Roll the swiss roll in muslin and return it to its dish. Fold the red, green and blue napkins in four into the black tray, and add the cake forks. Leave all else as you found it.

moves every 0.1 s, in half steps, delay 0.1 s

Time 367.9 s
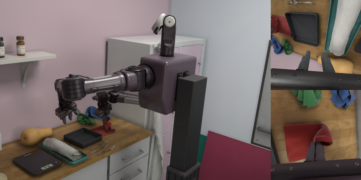C516 R456695709506591541563465569002e542650690 L410668639495585552434537434029e440589535

R489508488507498495500
R487510485508498497500
R486514483508498497500
R486514483508498494500
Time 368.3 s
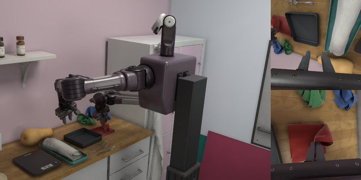C516 R452698706508588546561459568002e538648691 L410669639495585552434537434029e440589535

R486514483508498494500
R487514485507498495500
R491514487507498495500
R493512490505498497500
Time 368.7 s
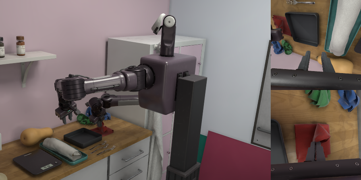C516 R449701703511586551558453567002e533645689 L410669639495585552434537434029e440589535

R496512491505498497500
R497512492504500495500
R497512492504500495500
R495510493503500498500
